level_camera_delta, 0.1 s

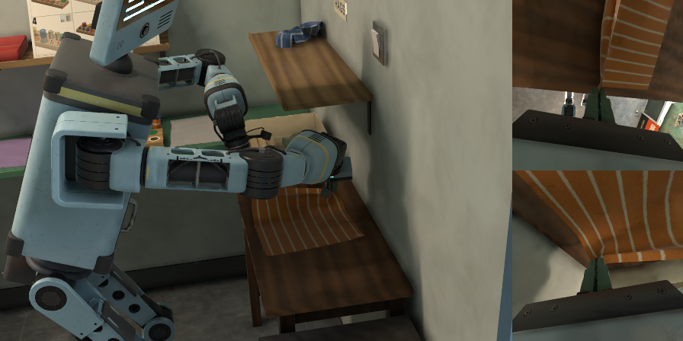R 140 921 1689, 7 83 56, -100 6 3, 3. L -81 906 1674, 21 95 -22, 12 -24 -96, 2. Base. Camera 994, -3 45 89, 100 8 0

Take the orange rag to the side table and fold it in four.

R503498488502501502502 L503496480512498502498 B500500500
